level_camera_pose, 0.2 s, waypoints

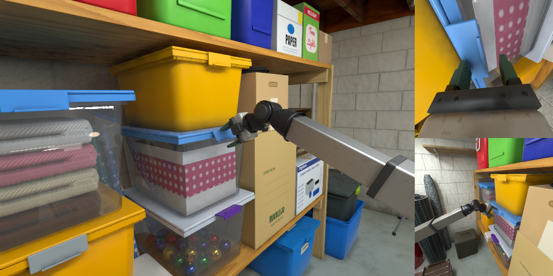R 75 132 824, -63 48 61, 34 87 -35, 57. Camera 749, -1 16 99, 100 4 0
R519533456437548561534587465057

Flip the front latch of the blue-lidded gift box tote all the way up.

R518532457432532566522595477057
